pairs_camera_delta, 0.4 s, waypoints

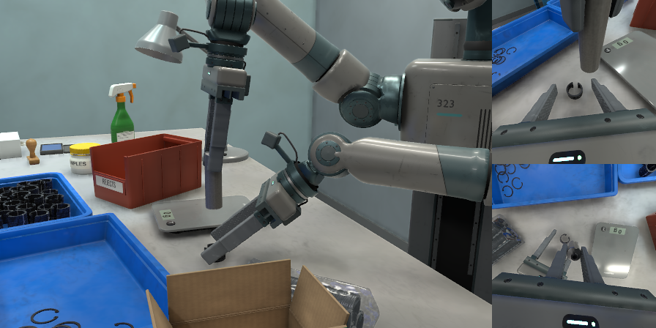R -59 -3 867, -13 97 21, -27 -24 93, 30. L -54 141 869, -76 60 24, 11 -25 96, 80. Camera 379, 0 -97 -25

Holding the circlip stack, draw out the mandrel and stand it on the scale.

R: position x=-3 y=-22 z=+96 rotation rx=+0.2 ry=+16.0 rz=+4.1 grip=-10 | L: position x=+10 y=-7 z=-3 rotation rx=+0.0 ry=-0.1 rz=+0.2
